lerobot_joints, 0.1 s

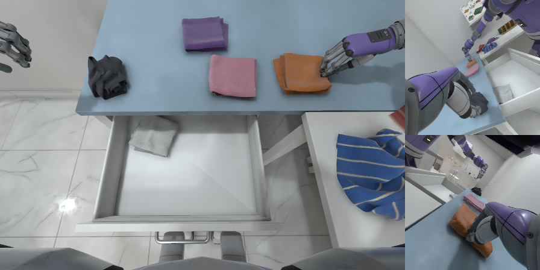R joints 91 52 -67 38 132 -96 -110, 508 -369 846, 0 33 -95, 0 95 33, 0, tips 15 38 125, 20 53 126, 4 52 125, -12 48 122. L joints 93 87 -65 87 -40 83 94, 412 381 982, 4 -26 -97, -13 96 -26, 34, tips 15 -22 124, 21 -71 125, 4 -71 125, -12 -72 122. Torso joints 397. Base. Head 0 69. Camera 153 0 1250, 36 0 -93, 0 -100 0
{"right_j1.pos": 90.5, "right_j2.pos": 52.3, "right_j3.pos": -66.8, "right_j4.pos": 37.7, "right_j5.pos": 132.3, "right_j6.pos": -96.1, "right_j7.pos": -110.5, "right_grip.pos": 0, "right_thumb_x.pos": 15.2, "right_thumb_y.pos": 37.9, "right_thumb_z.pos": 125.3, "right_index_x.pos": 20.2, "right_index_y.pos": 53.4, "right_index_z.pos": 126.5, "right_middle_x.pos": 4.1, "right_middle_y.pos": 52.1, "right_middle_z.pos": 124.9, "right_ring_x.pos": -12.4, "right_ring_y.pos": 47.5, "right_ring_z.pos": 122.2, "left_j1.pos": 92.9, "left_j2.pos": 86.6, "left_j3.pos": -65.0, "left_j4.pos": 86.7, "left_j5.pos": -39.5, "left_j6.pos": 83.3, "left_j7.pos": 93.8, "left_grip.pos": 36, "left_thumb_x.pos": 14.6, "left_thumb_y.pos": -21.9, "left_thumb_z.pos": 124.4, "left_index_x.pos": 20.8, "left_index_y.pos": -71.1, "left_index_z.pos": 125.0, "left_middle_x.pos": 4.4, "left_middle_y.pos": -71.5, "left_middle_z.pos": 124.8, "left_ring_x.pos": -12.2, "left_ring_y.pos": -71.8, "left_ring_z.pos": 121.6, "t1.pos": 396.8, "forward.pos": 0.0, "left.pos": 0.0, "turn_left.pos": 0.0, "pan.pos": -0.1, "tilt.pos": 68.8}

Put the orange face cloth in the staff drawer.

{"right_j1.pos": 91.2, "right_j2.pos": 54.2, "right_j3.pos": -66.5, "right_j4.pos": 42.4, "right_j5.pos": 131.7, "right_j6.pos": -95.1, "right_j7.pos": -107.6, "right_grip.pos": 0, "right_thumb_x.pos": 19.5, "right_thumb_y.pos": 73.5, "right_thumb_z.pos": 107.7, "right_index_x.pos": 19.2, "right_index_y.pos": 30.1, "right_index_z.pos": 116.1, "right_middle_x.pos": 4.7, "right_middle_y.pos": 43.6, "right_middle_z.pos": 120.6, "right_ring_x.pos": -12.4, "right_ring_y.pos": 47.0, "right_ring_z.pos": 122.0, "left_j1.pos": 92.9, "left_j2.pos": 86.6, "left_j3.pos": -65.1, "left_j4.pos": 86.7, "left_j5.pos": -39.5, "left_j6.pos": 83.3, "left_j7.pos": 93.8, "left_grip.pos": 36, "left_thumb_x.pos": 14.3, "left_thumb_y.pos": -21.2, "left_thumb_z.pos": 124.5, "left_index_x.pos": 20.7, "left_index_y.pos": -71.2, "left_index_z.pos": 125.0, "left_middle_x.pos": 4.4, "left_middle_y.pos": -71.4, "left_middle_z.pos": 124.9, "left_ring_x.pos": -12.1, "left_ring_y.pos": -71.9, "left_ring_z.pos": 121.6, "t1.pos": 396.8, "forward.pos": 0.0, "left.pos": 0.0, "turn_left.pos": 0.0, "pan.pos": -0.1, "tilt.pos": 68.8}
